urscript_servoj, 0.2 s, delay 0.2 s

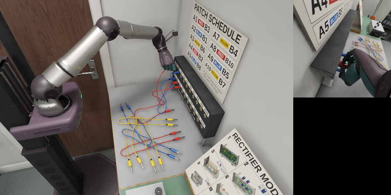R joints -25 62 13 51 130 -76 -31, 701 229 197, 41 10 -91, -3 -99 -12, 0, tips 15 38 106, 19 59 109, 7 45 63, -10 43 56, -22 41 51. Torso joints 804. Base. Camera 345 -642 836, 15 71 -69, 98 -22 -1
servoj([-0.4337, 1.0775, 0.2258, 0.8931, 2.2607, -1.3213, -0.5373])
rq_move(255)
set_thumb([0.015, 0.038, 0.106])
set_index([0.019, 0.059, 0.109])
set_middle([0.007, 0.045, 0.063])
set_ring([-0.010, 0.043, 0.056])
set_little([-0.022, 0.041, 0.051])
set_torso([0.804])
set_base([0.000, 0.000, 0.0000])

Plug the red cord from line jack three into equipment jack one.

servoj([-0.4091, 1.1198, 0.2530, 0.7933, 2.2880, -1.3629, -0.6301])
set_thumb([0.022, 0.063, 0.086])
set_index([0.025, 0.031, 0.085])
set_ring([-0.011, 0.042, 0.056])
set_base([0.000, 0.000, 0.0001])
